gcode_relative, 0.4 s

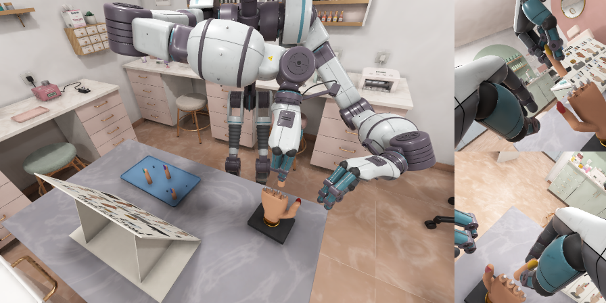R 717 119 258, 2 -1 -100, 96 -27 2, 3, tips 22 41 153, 24 73 155, 9 56 78. L 748 240 193, 36 -57 -74, -40 63 -67, 10, tips 22 -43 153, 30 -73 155, 6 -73 155. Base. Camera 1125 47 646, -77 -13 -62, -13 99 -6

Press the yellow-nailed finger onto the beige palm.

T1 G91 G1 X5.8 Y12.4 Z-19.8 A0.1 B-0.3 C-6.9 S0.0
T2 G91 G1 X0.0 Y0.0 Z0.0 A0.0 B0.0 C0.0 S10.0
